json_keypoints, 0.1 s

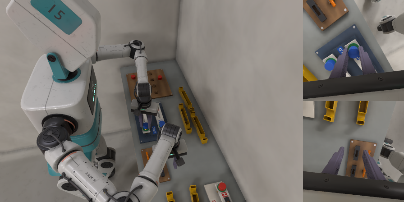R 428 -217 108, 0 0 -100, -99 -12 0, 53. L 351 50 69, 0 0 -100, -95 32 0, 30. Base. Camera 325 -643 991, 6 68 -73, 99 -10 -2
{"right": {"points": [427.7, -217.5, 228.1, 463.8, -213.2, 108.0, 391.3, -221.7, 108.1]}, "left": {"points": [351.2, 50.1, 188.7, 327.6, 58.0, 68.7, 374.6, 42.0, 68.7]}, "base": [0.0, 0.0, 0.000]}

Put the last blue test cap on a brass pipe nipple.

{"left": {"points": [351.1, 50.5, 185.7, 341.7, 53.3, 65.7, 360.6, 46.8, 65.7]}}
